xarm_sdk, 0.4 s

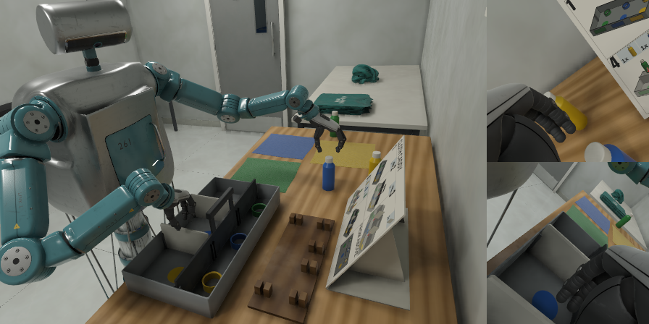R 307 -80 126, -1 7 -100, 3 100 7, 27, tips 15 26 124, 21 67 126, 4 67 125. L 632 410 165, 3 1 -100, -97 -24 -3, 48, tips 15 -15 124, 21 -78 125, 4 -79 125. Base. Camera 820 -680 678, -40 80 -45, 91 40 -9
right.set_servo_cartesian([306.5, -79.9, 125.5, 176.0, -0.9, 178.1])
right.set_gripper_position(235)
right.move_thumb(14.6, 25.6, 124.4)
right.move_index(21.4, 67.1, 125.8)
right.move_middle(3.6, 67.1, 124.8)
left.set_servo_cartesian([631.6, 410.3, 164.9, -178.2, 0.0, -76.2])
left.set_gripper_position(424)
left.move_thumb(15.0, -15.4, 124.4)
left.move_index(21.3, -78.0, 125.2)
left.move_middle(3.6, -78.6, 125.0)
base.move(0.0, 0.0, 0.0)

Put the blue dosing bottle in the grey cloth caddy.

right.set_servo_cartesian([306.5, -79.8, 125.4, 176.0, -0.9, 178.1])
right.set_gripper_position(237)
right.move_thumb(14.7, 25.3, 123.6)
right.move_index(21.4, 67.0, 125.8)
right.move_middle(3.6, 67.2, 124.8)
left.set_servo_cartesian([635.9, 402.5, 165.5, -178.1, 0.2, -73.0])
left.move_thumb(15.1, -15.4, 124.4)
left.move_index(21.3, -78.1, 125.1)
left.move_middle(3.6, -78.7, 125.0)
base.move(0.0, 0.1, 0.0)
